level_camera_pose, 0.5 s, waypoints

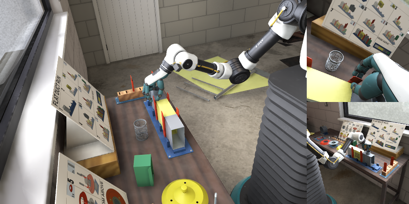R -58 600 914, -8 99 -13, -99 -10 -14, 15, tips 15 32 123, 24 61 126, 6 62 125, -10 41 63, -22 40 56. Base. Camera 1521, -6 56 83, 99 10 0
R486650479492599487401490486015t500500500i500500500m500500500r500500500l500500500 B500500500

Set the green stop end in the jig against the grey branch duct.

R485640475493599488402491480019t500496501i500504500m500504500r500500503l500500504
